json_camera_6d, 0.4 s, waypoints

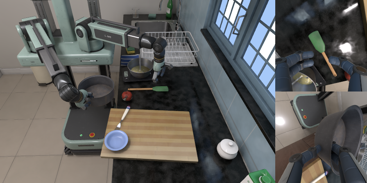R -270 57 1044, 12 20 97, 21 -96 18, 0, tips 0 -7 143, 12 9 147, -12 9 146. L 128 -82 1154, 5 65 76, -48 68 -55, 34, tips 0 26 129, 12 -25 130, -12 -25 131. Camera 1689, -1 -73 -69
{"right": {"position": [-0.270, 0.057, 1.044], "rotation": [-0.971, -0.181, 0.154, 0.207, -0.962, 0.177], "gripper": 0.000, "thumb": [0.000, -0.007, 0.143], "index": [0.012, 0.009, 0.147], "middle": [-0.012, 0.009, 0.146]}, "left": {"position": [0.128, -0.082, 1.154], "rotation": [0.875, 0.336, -0.348, -0.481, 0.685, -0.548], "gripper": 0.034, "thumb": [0.000, 0.026, 0.129], "index": [0.012, -0.025, 0.130], "middle": [-0.012, -0.025, 0.131]}}

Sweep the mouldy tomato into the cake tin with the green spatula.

{"right": {"position": [-0.275, 0.122, 1.110], "rotation": [-0.977, -0.164, 0.138, 0.192, -0.956, 0.220], "gripper": 0.000, "thumb": [0.000, 0.015, 0.131], "index": [0.012, -0.017, 0.131], "middle": [-0.012, -0.015, 0.132]}, "left": {"position": [0.090, -0.047, 1.203], "rotation": [1.000, 0.007, -0.014, -0.015, 0.692, -0.721], "gripper": 0.034, "thumb": [0.000, 0.026, 0.130], "index": [0.012, -0.025, 0.130], "middle": [-0.012, -0.025, 0.131]}}
